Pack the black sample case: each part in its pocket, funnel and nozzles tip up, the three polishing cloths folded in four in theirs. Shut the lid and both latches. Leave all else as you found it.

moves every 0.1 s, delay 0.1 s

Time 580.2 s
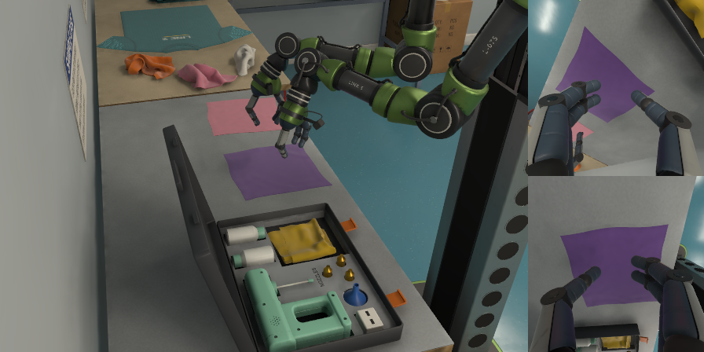C535 R500693606502600500596498529042t500470646i512529647m488529646e600638590 L517687555499598519437514424042t500530646i512471646m488471646e596633502

R500485505 L498492511493524501500
R500485505 L498492511493524501500
R500485505 L498492511493523502500
R500486505 L498493510493522502500
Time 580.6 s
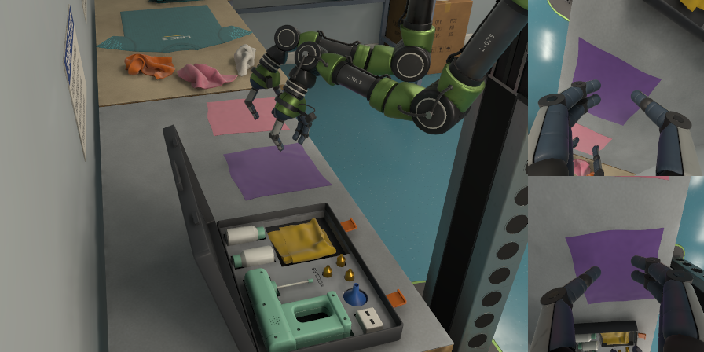C535 R499688608502600500595498530042t500470646i512529647m488529646e599638590 L516684558502599511419508443042t500530646i512471646m488471646e595632505

R500486504 L499493509494520502500
R499486504 L499494508494518502500
R500488503501499500500 L499495506495515501500
R500490503 L500496505497511501500
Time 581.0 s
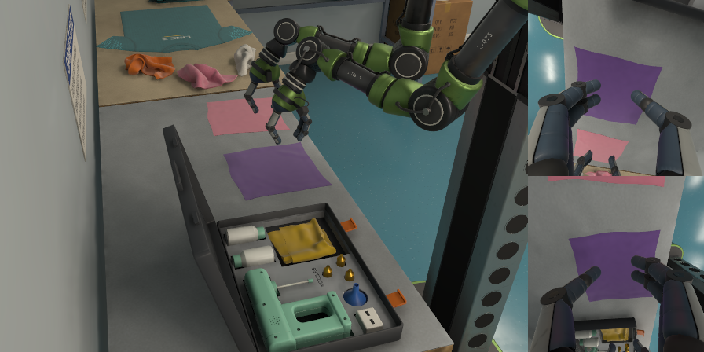C535 R499684610502600500595498530042t500470646i512529647m488529646e597638590 L515682561502600504408503461042t500530646i512471646m488471646e594631507

R500493502 L500497503498507501500
R500495501500500500500 L501498502
R501497500
hold
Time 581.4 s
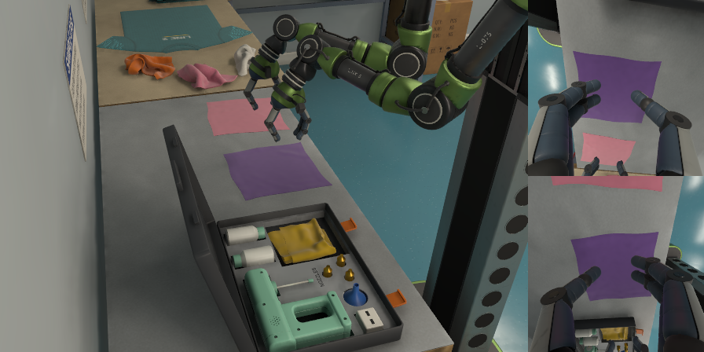C535 R499682611502600501595498531042t500470646i512529647m488529646e596638590 L514682562501600501405502469042t500530646i512471646m488471646e594631508

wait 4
L501499498
R502499498
hold
hold
R501499499
